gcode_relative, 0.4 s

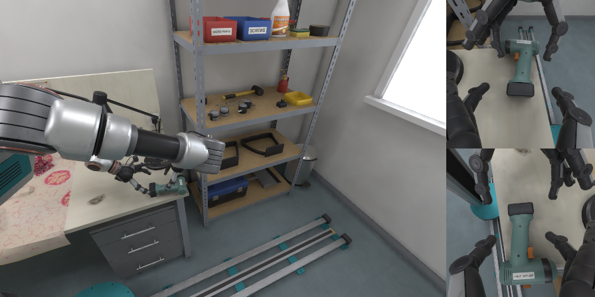R 469 -303 78, -20 54 -82, 94 34 0, 85, tips 0 -52 145, 23 103 129, 0 51 146, -23 103 129. L 444 -221 81, 24 -67 -70, -94 -34 0, 109, tips 0 65 145, 23 -102 129, 0 -62 147, -23 -103 129. Base. Camera -217 -613 798, 80 5 -60, 8 -100 3

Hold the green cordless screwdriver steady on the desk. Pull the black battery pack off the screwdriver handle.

T1 G91 G1 X-1.9 Y4.3 Z-34.9 A0.0 B-0.1 C0.3 S56.8
T1 M100 (thumb) 0.0 3.4 -0.4
T1 M100 (middle) 0.0 -13.9 0.0
T2 G91 G1 X1.3 Y-6.0 Z-34.2 A-0.2 B-0.4 C0.5 S80.6
T2 M100 (thumb) 0.0 -5.5 -0.2
T2 M100 (middle) 0.0 14.4 0.1
